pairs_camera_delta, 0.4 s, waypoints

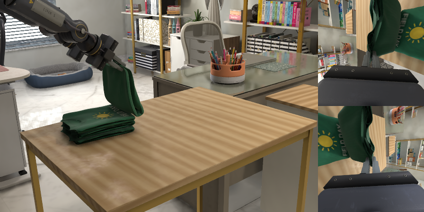R -134 -139 1302, 57 40 72, 51 -86 8, 7. L -219 -176 1424, 74 48 47, -50 86 -9, 6. Base. Camera 531, -3 -95 -32

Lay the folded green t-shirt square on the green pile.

R: position x=-101 y=+120 z=-32 rotation rx=+6.9 ry=+3.1 rz=-9.5 grip=-2 | L: position x=-100 y=+119 z=-32 rotation rx=+6.9 ry=+3.3 rz=-9.9 grip=-2
